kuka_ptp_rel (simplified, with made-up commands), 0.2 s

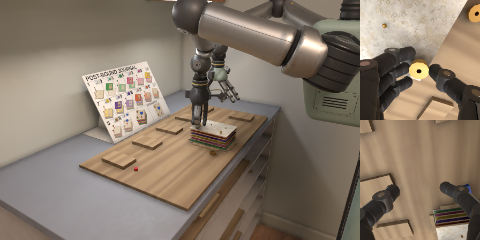R joints 120 34 -126 104 -66 19 -17, 537 -216 992, 0 0 -100, -99 13 0, 52, tips 0 -36 145, 23 103 129, 0 34 147, -23 103 129. L joints 109 14 -114 101 -68 14 105, 500 38 960, 0 1 -100, -33 94 1, 23, tips 0 20 145, 23 -15 146, 0 -21 147, -23 -16 146. Torso joints 749. Base. Camera 49 948 1373, 47 -80 -37, -86 -51 1

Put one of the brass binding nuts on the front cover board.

R: GRIP(52.1)
L: PTP_REL {A1 -0.23, A2 -0.01, A3 -0.13, A4 -0.06, A5 0.13, A6 -0.23, A7 -0.06}
L: GRIP(8.1)
